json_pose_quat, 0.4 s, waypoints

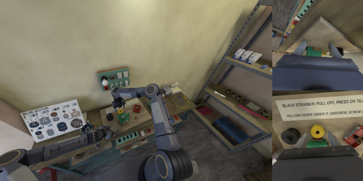R 594 -96 775, 0 0 -100, 8 -100 0, 69. L 453 12 737, 42 -53 -74, 78 62 0, 76. Base. Camera 50 -32 1497, 68 -29 -67, -39 -92 0
{"right": {"position": [0.594, -0.096, 0.775], "rotation": [0.002, 0.999, 0.041, 0.000], "gripper": 0.069}, "left": {"position": [0.453, 0.012, 0.737], "rotation": [0.327, 0.405, 0.839, -0.158], "gripper": 0.076}, "base": [0.000, 0.000, 0.000]}

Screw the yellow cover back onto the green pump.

{"right": {"position": [0.595, -0.096, 0.739], "rotation": [0.002, 0.999, 0.041, 0.001]}, "left": {"position": [0.453, 0.012, 0.729], "rotation": [0.321, 0.407, 0.841, -0.154]}}
